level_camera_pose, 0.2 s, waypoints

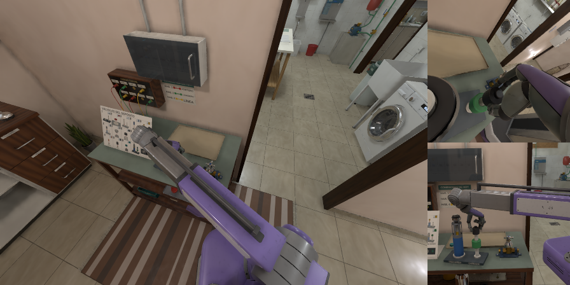R -212 660 484, 0 100 0, 97 0 24, 39, tips 15 18 122, 24 72 123, 6 71 122, -8 29 65, -17 31 57. Base. Head 4 49. Camera 863, 0 76 66, 100 0 0
R447665371500600500597500524039t500500500i500500500m500500500r500500500l500500500 B500500500 E500500

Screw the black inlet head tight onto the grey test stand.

R447665371500600500597500524045t501497500i500503500m500503500r500500499l500501500
